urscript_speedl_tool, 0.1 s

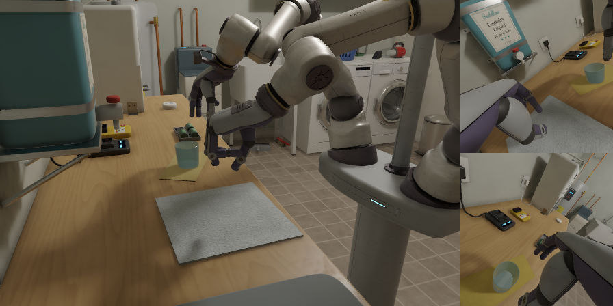R -73 264 933, -11 99 -6, -45 1 89, 85, tips 17 0 137, 27 102 138, 6 102 138, -11 31 88. L -8 279 655, -12 98 17, 99 13 -2, 6, tips 17 -31 137, 24 -71 138, 6 -36 99, -11 -31 88. Camera 398, 0 37 93, 100 0 0

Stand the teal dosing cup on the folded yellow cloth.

halt
